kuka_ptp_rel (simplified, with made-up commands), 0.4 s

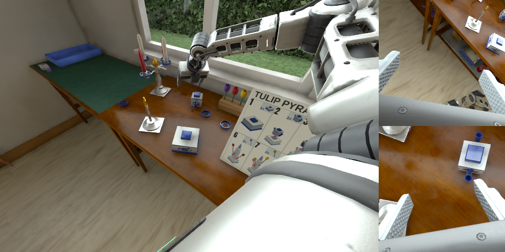R joints 112 55 -125 94 -104 54 66, 568 -340 196, 49 -10 -86, -33 -94 -8, 85. L joints 72 126 -29 116 -36 80 -16, 257 373 490, 62 -40 -68, -48 -87 7, 110. Torso joints 460. Base. Head -33 48. Camera 106 -43 511, 56 -36 -74, -54 -84 0

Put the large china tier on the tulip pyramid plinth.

R: PTP_REL {A1 -12.66, A2 -7.83, A3 3.32, A4 -20.95, A5 2.97, A6 1.26, A7 3.45}
L: PTP_REL {A1 0.19, A2 0.05, A3 -0.28, A4 0.16, A5 -0.06, A6 -0.10, A7 -0.06}
SET_torso({t1 1.0})
